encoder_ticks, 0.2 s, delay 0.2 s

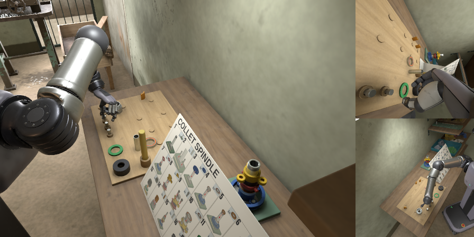R joints 112 0 33 78 132 90 -42, 436 -81 106, -41 6 -91, -14 -99 0, 17, tips 13 18 104, 13 60 106, 5 37 62, -8 34 55. Torso joints 844. Base. Camera -279 -522 730, 76 17 -62, 21 -98 -1
3319,2049,2419,2935,3547,3069,1568,17,13,18,104,13,60,106,5,37,62,-8,34,55,844,0,0,2048

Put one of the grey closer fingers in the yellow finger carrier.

3298,2036,2420,2919,3547,3064,1574,18,13,18,104,13,61,106,5,37,62,-8,34,55,844,0,0,2048
